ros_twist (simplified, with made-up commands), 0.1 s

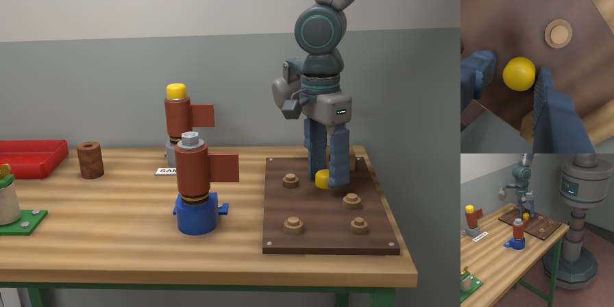R 571 20 19, -1 0 -100, 70 -71 -1, 49. Camera 424 831 399, 33 -86 -39, -94 -34 -5

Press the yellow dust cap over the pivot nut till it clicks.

twist: {linear: {x: -0.008, y: 0.007, z: -0.003}, angular: {x: -0.01, y: -0.09, z: 0.00}}
gripper: {position: 0.009}
